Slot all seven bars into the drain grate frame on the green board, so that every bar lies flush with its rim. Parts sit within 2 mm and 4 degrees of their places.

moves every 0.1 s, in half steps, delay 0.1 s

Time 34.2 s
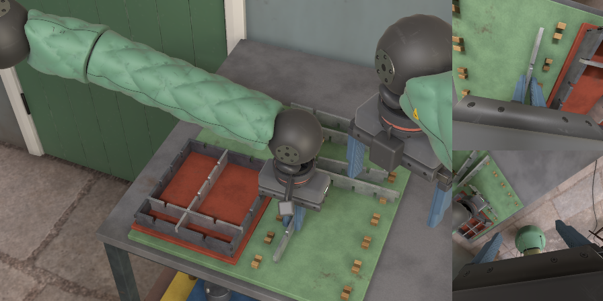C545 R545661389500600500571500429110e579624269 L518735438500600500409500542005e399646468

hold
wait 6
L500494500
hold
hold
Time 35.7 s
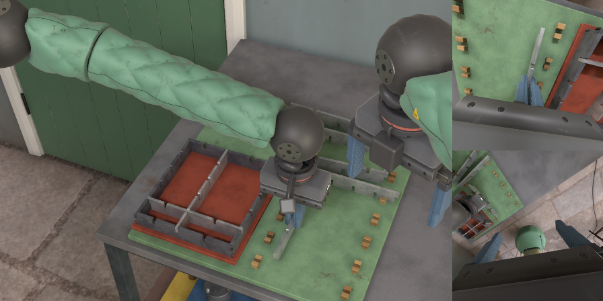C545 R545662389500600500571500429110e579624269 L518733438500600500409500542005e399645468

L496432500500496500500e503478497
L490444502500490500500e501480497
L481466506500480500500e494490500
L471486507500468500500e486500503
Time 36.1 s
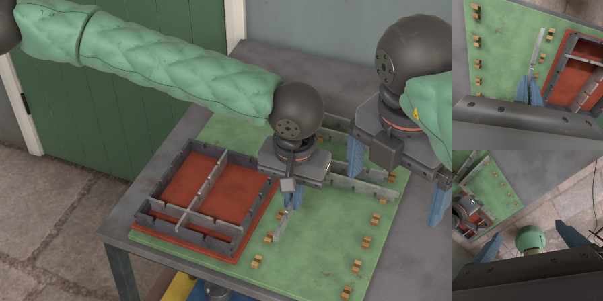C545 R545661389500600500571500429110e579624269 L517720438500600500408500539005e397639468

L458494513500454500500e473504507
L448496516500444500500e462504509
L442496517500438500500e458502508
L438494518500432500500e454502508
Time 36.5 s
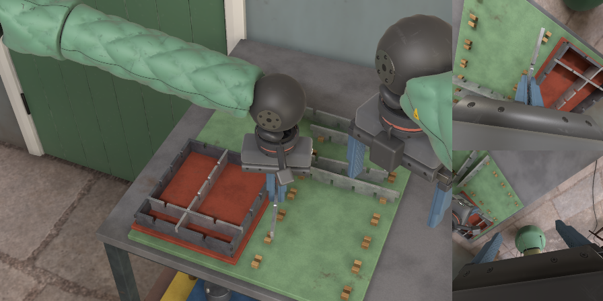C545 R545662389500600500571500429110e579624269 L511719440500600500401500514005e388638469

L436494519500428500500e449500507
L438496518500428500500e453504506
L438498516500428500500e450504505
L440498517500432500500e454506503
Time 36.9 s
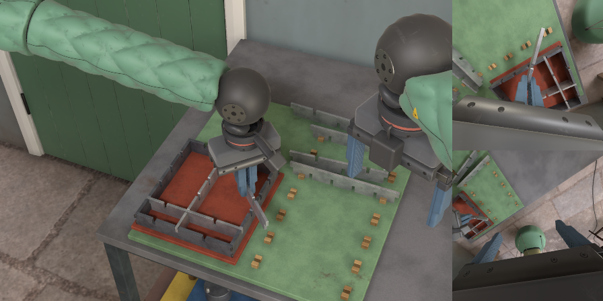C545 R545661389500600500571500429110e579624269 L496719445500600500410500457005e375636471

L442500517500436500500e456506503
L446506515500440500500e458508502
L459510510500452500500e475512501
L469512508501464502500e486510501
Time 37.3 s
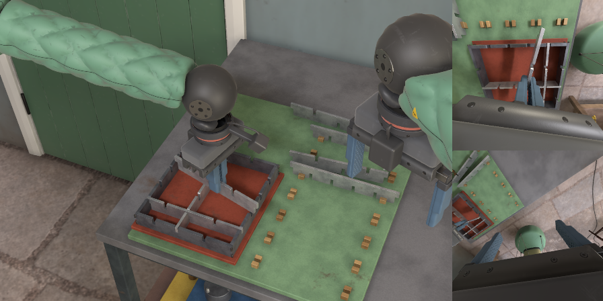C545 R545661389500600500571500429110e579624269 L484720449500600500441500420005e362637471

L481510506501476502500
L488504503500488500500
L495498498
L499496496500498500500
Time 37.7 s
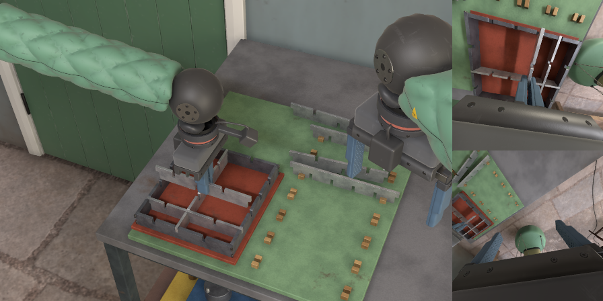C545 R545662390500600500571500429110e579624269 L479723450500600500457500410005e358638472

hold
hold
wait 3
L501496497
hold
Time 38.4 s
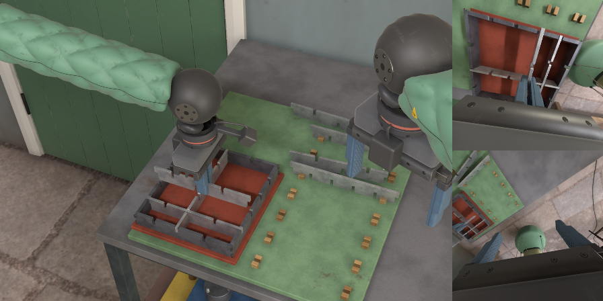C545 R545662390500600500571500429110e579624269 L479723450500600500458500409005e358638472

hold
hold
L500500496
L500506496
L501508497
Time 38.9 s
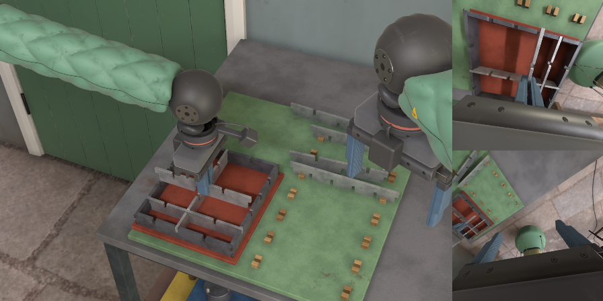C545 R545661389500600500571500429110e579624269 L479724450500600500458500409005e358638472

L501510497
L499512498
L499514498
L499516498
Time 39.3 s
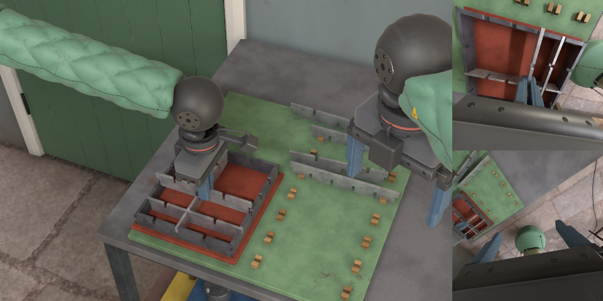C545 R545662390500600500571500429110e579624269 L479727450500600500458500409005e359640472

L499520498
L499518498
L499512498
L499506498
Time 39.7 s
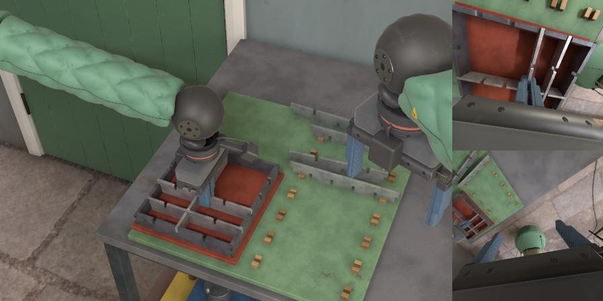C545 R545662390500600500571500429110e579624269 L479732450500600500458500409005e359642472

L499502498
hold
hold
L501498497500500500517
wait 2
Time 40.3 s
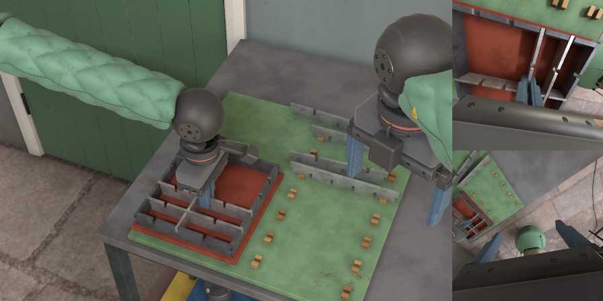C545 R545661389500600500571500429110e579624269 L479733450500600500458500409005e360643472

hold
L499496498
L499488496e513494499
L499476496
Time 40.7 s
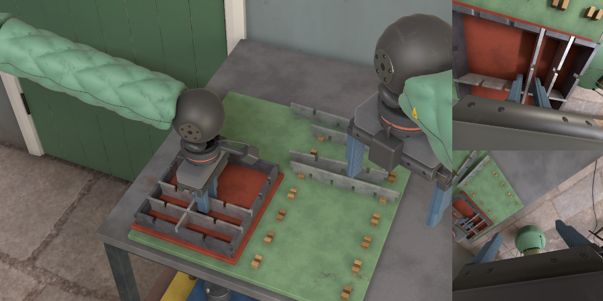C545 R545662390500600500571500429110e579624269 L479733450500600500458500409022e360643472

L501462497
L504454500
L517462506
L535476512
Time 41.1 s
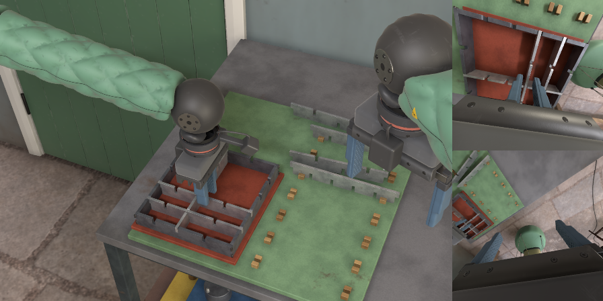C545 R545661389500600500571500429110e579624269 L480727450500600500458500409022e359640472

L559488519500498500500e566496499
L582494527500496500503e587498497
L604496534e607504494
L616498538502496499500e618512489
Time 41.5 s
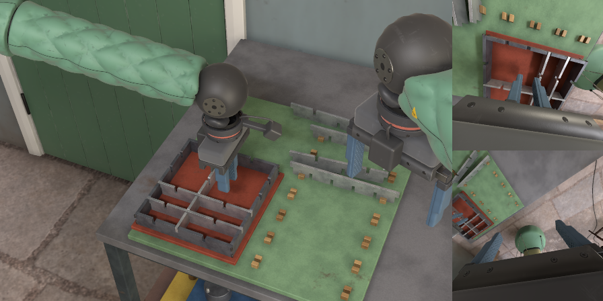C545 R545661390500600500570500429110e579624269 L492724455500600500459500409022e370638472

L620498540502496499500e627518484
L620496540502496499500e625522478
L618496541502496499500e629524472
L608502539502496499500e621530469
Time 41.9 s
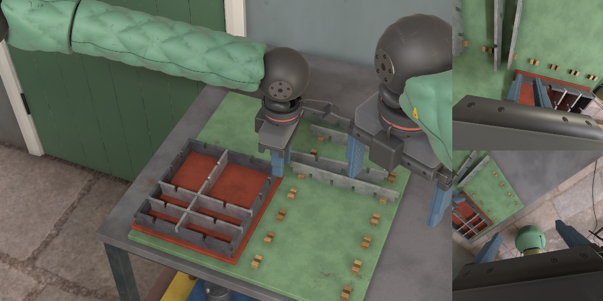C545 R545662390500600500571500429110e579624269 L514724463499600500461499408025e394639469

L588504532501496497500e600530471
L565506523e582528474
L543504515
L523502508
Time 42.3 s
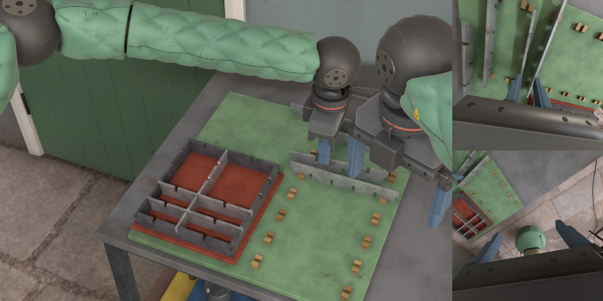C545 R545662389500600500571500429110e579624269 L537725471499600500464499407025e413643463

L506500504502498499500
hold
hold
hold
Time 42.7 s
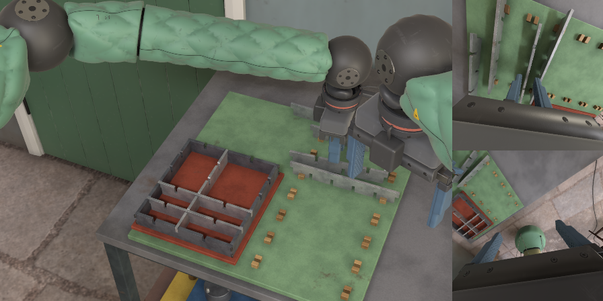C545 R545661389500600500571500429110e579624269 L540726472500600500465500406025e416644462

hold
hold
L496496501
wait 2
L497498499
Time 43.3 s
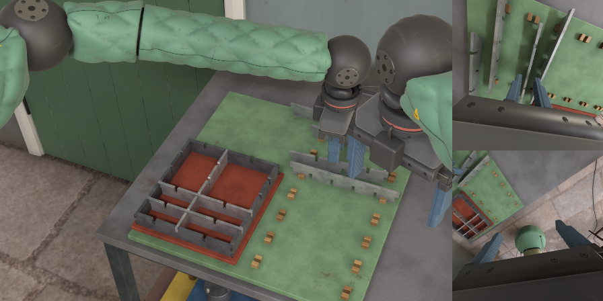C545 R545662389500600500571500429110e579624269 L540726472500600501465500406025e416644462

hold
L497502499
L496508501
L496516501
L497524499
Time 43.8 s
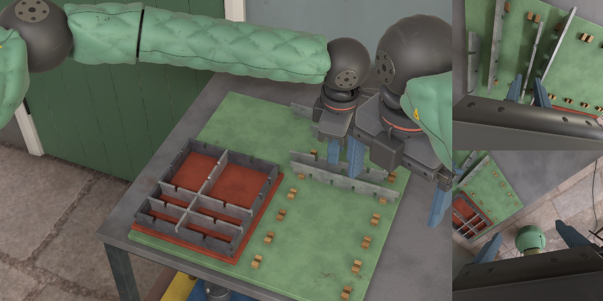C545 R545662389500600500571500429110e579624269 L540728473500600501465500406025e416644462

L497526499
L497524499
L497518499
L497510499
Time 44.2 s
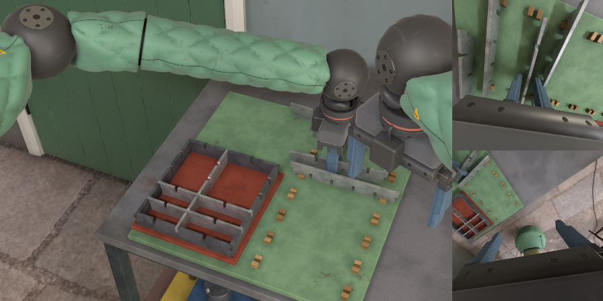C545 R545662389500600500571500429110e579624269 L540734473500600501465500406025e416648462

L498504501
hold
hold
L497496499499500498475
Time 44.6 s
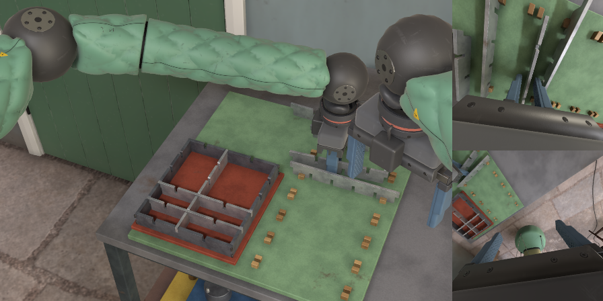C545 R545662389500600500571500429110e579624269 L540735473500600501465500406025e416649462

hold
hold
hold
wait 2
L497488499e519502493
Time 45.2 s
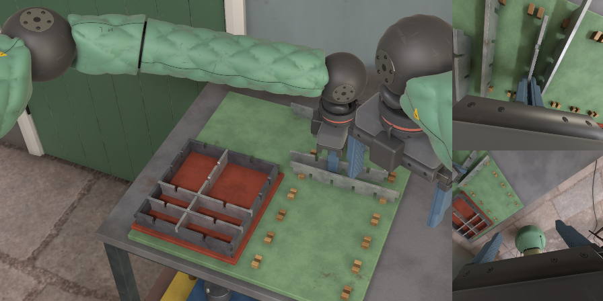C545 R545662389500600500571500429110e579624269 L540735473500600500465500406005e416649462

L497474499
L499448498
L497430499
L495428498500494500500
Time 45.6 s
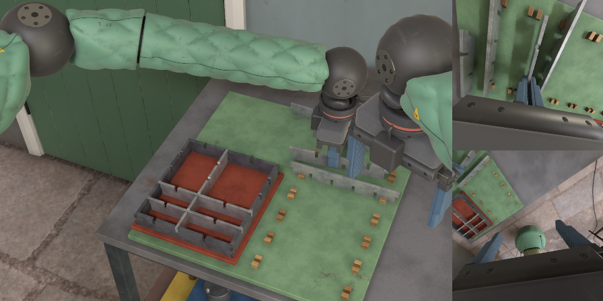C545 R545662389500600500571500429110e579624269 L540732473500600500465500406005e415646462

L490448497500488500500e509482494
L483470496500476500500
L475486493500464500500
L465496493498450501500
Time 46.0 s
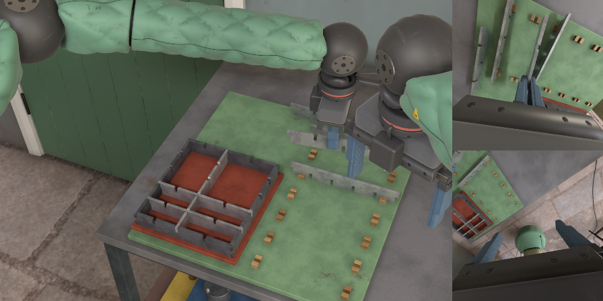C545 R545661389500600500571500429110e579624269 L538719472500600500474500403005e413640463

L458494491498440501500e483498507
L453496491500432500500e477492507
L452494489500428500500e475494508
L450496488500426500500e473498509
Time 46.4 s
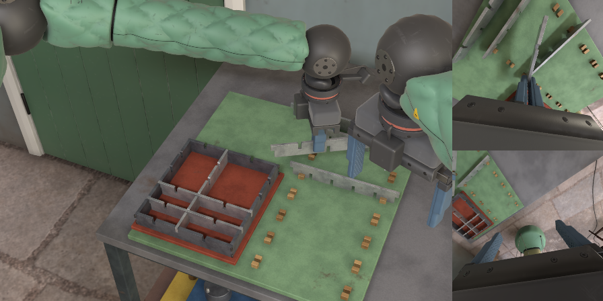C545 R545662389500600500571500429110e579624269 L531719471500600500510500401005e405637465

L452494487500426500500e473494507
L452496489500426500500e474496506
L452496489500426500500e474496506
L452496489500428500500e476496505
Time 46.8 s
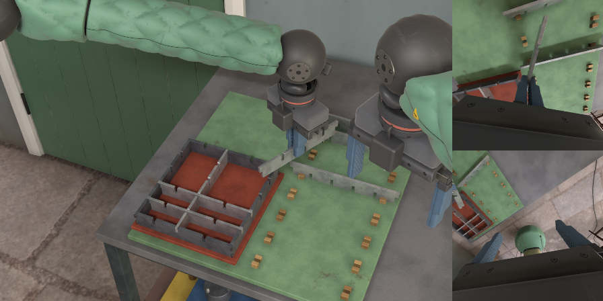C545 R545662389500600500571500429110e579624269 L520719468500600500566500425005e396633467

L452496487500426500500e476498505
L452496487500426500500e474496504
L452494489500428500500e475494503
L452496489500426500500e475496503
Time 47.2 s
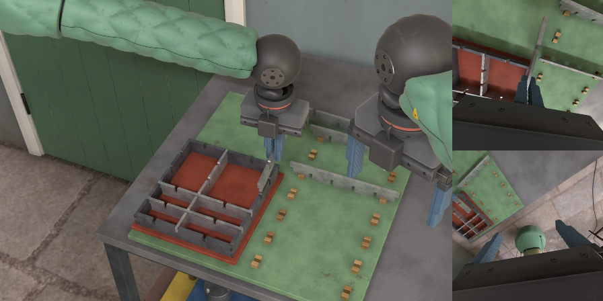C545 R545662389500600500571500429110e579624269 L510719466500600500596500471005e387630468

L454496488500426500500e477496503
L452496487500426500500e473494502
L452494487500428500500e475494501
L452494489500426500500e475494501
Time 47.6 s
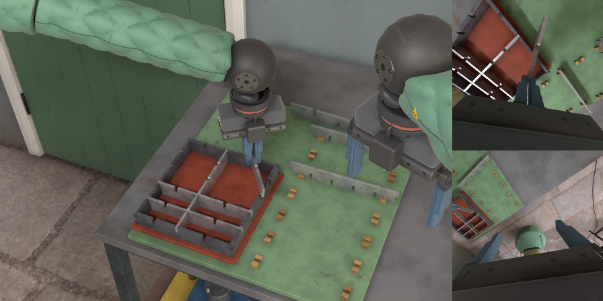C545 R545662389500600500571500429110e579624269 L500719463500600500597500525005e378627469

L452496489500426500500e475496501
L454502488500430500500e477498501
L458506487500436500500e481502501
L466510490500448500500e490506502
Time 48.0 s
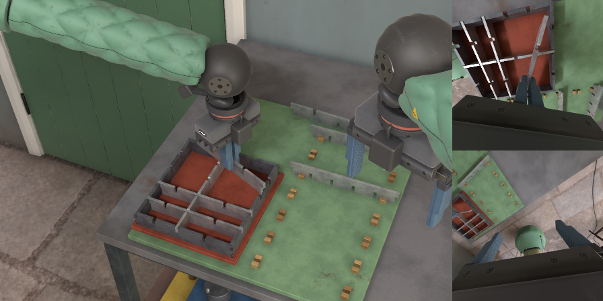C545 R545662389500600500571500429110e579624269 L490720461500600500570500572005e369624469

L474512493500458500500
L483508496500474500500
L492504497501488502500
L497498497501496502500
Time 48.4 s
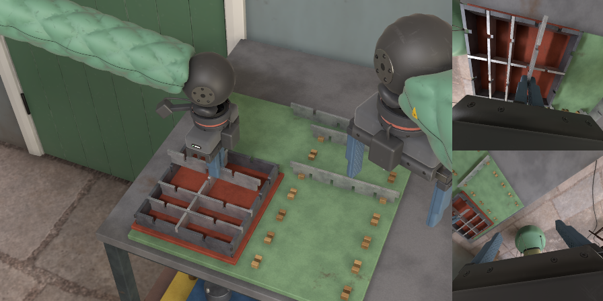C545 R545662389500600500571500429110e579624269 L484723460500600500544500590005e364625469

L499496496500498500500
hold
hold
hold
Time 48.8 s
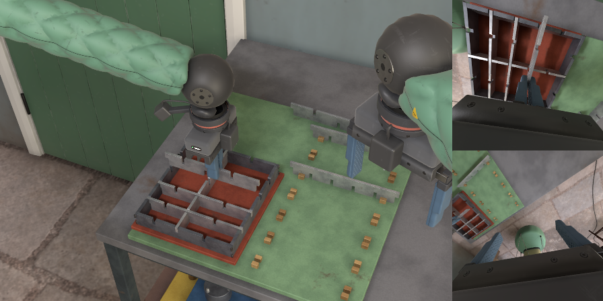C545 R545662389500600500571500429110e579624269 L483723460500600500542500591005e364625469

hold
L501494497
L503494497
hold
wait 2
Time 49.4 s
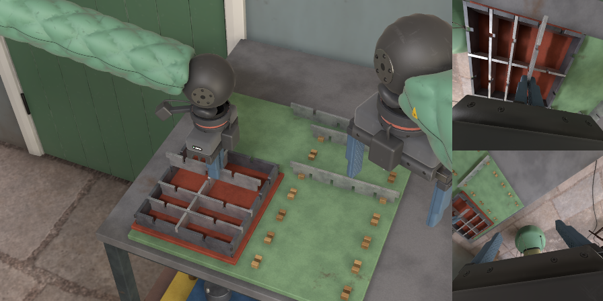C545 R545662389500600500571500429110e579624269 L484723460500600500542500591005e365625469

L499500496
L500506496
L501508497
L501510497
L499512498
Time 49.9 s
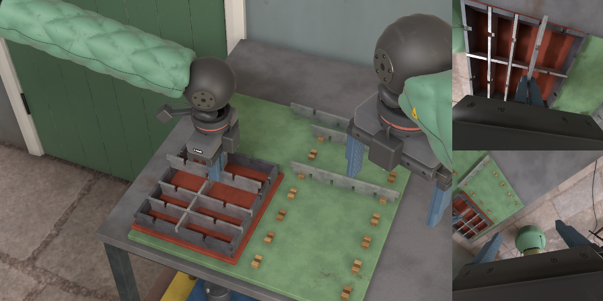C545 R545661389500600500571500429110e579624269 L484725459500600500542500591005e365625469

L499516498
L499518498
L499520498e522512502
L499516498
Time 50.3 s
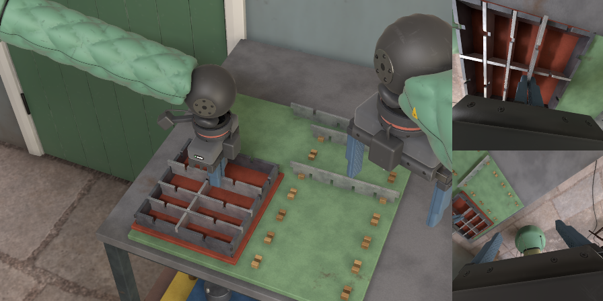C545 R545662389500600500571500429110e579624269 L484729459500600500542500591005e366628470

L499512498
L499508496
L499502496
L499498498
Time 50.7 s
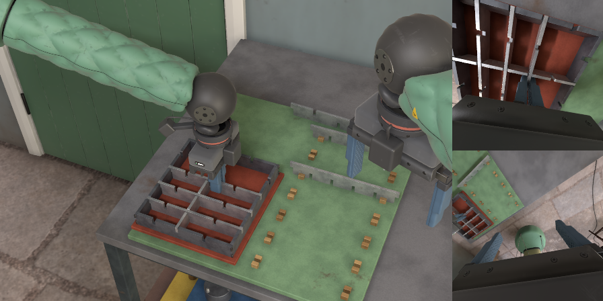C545 R545662389500600500571500429110e579624269 L484733459500600500542500591005e367629470

L499498498
hold
hold
L499500498500500500517
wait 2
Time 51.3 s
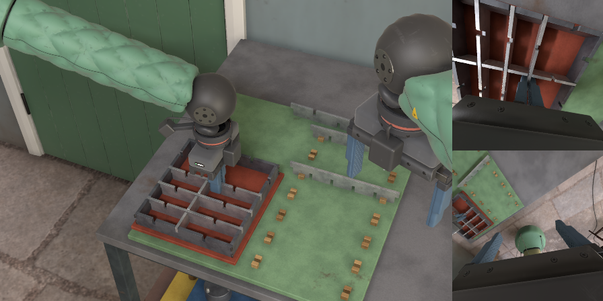C545 R545661389500600500571500429110e579624269 L484733459500600500542500591008e367629470

hold
L499492498
L499482498
L499470498
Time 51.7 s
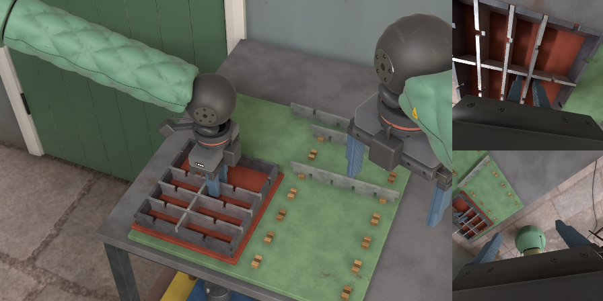C545 R545662390500600500571500429110e579624269 L484733459500600500542500591022e367629470

L501458497
L508456503e514486497
L518468512
L535480527
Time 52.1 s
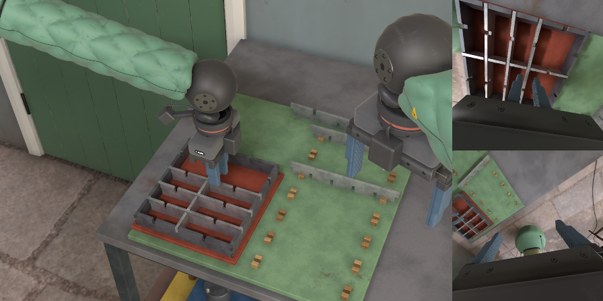C545 R545661389500600500571500429110e579624269 L485725460500600500542500591022e366626469

L552492539500502500500
L571496553e578514497
L584498565502502499500e597520494
L593496571502502499503e604526491
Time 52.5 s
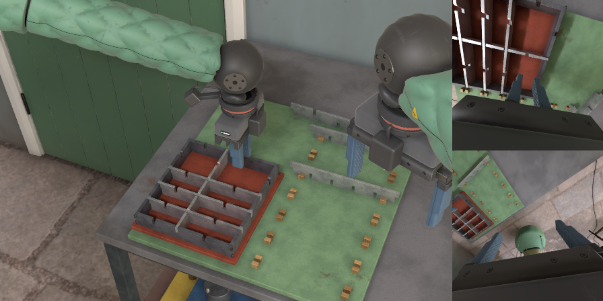C545 R545662390500600500570500429110e579624269 L496724469500600499543501590022e376626469

L596496574502502499500e607534487
L600496576502502499500e620540482
L595498576502502499500e622544477
L594496572502502499500e620552471
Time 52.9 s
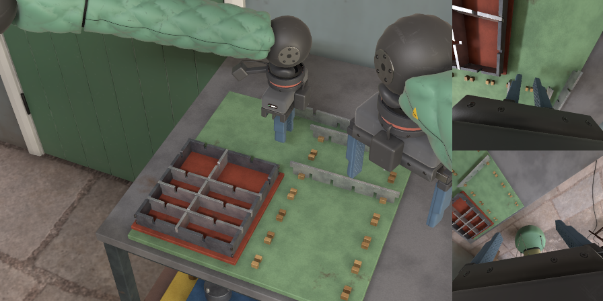C545 R545662389500600500571500429110e579624269 L519724487499600500544501590025e396631466

L590498569502504499500e621558464
L576502560e614556461
L560504547e601554462
L541506533e579550466
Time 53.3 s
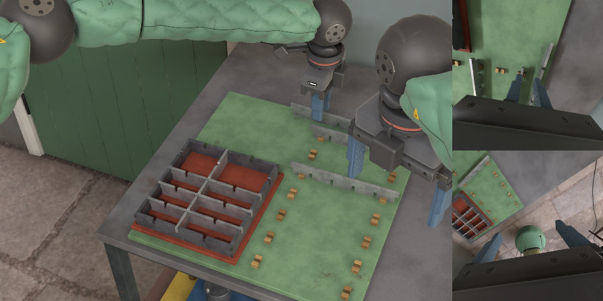C545 R545662389500600500571500429110e579624269 L537725501499600499546501589025e418639460

L523504519e556538473
L508500510
hold
hold
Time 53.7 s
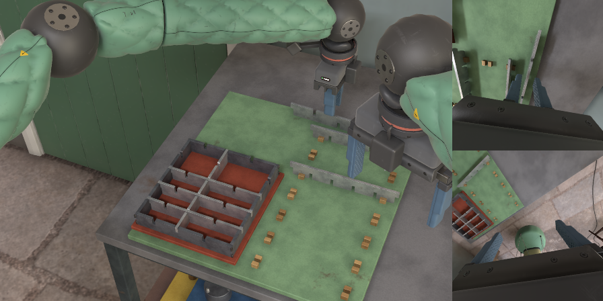C545 R545661389500600500571500429110e579624269 L542726505499600500546500589025e427643457

hold
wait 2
L494498502
hold
hold
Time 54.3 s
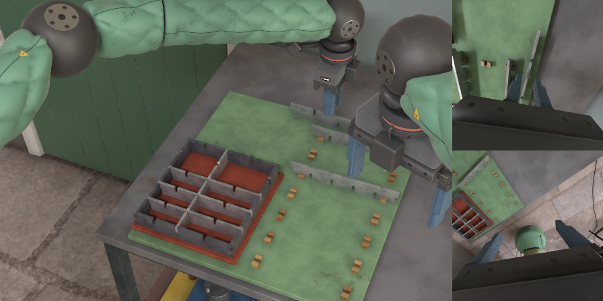C545 R545662389500600500571500429110e579624269 L542726506499600500546500589025e427643457

hold
L497502499
L496512500
L496522500499500498500
L496526500
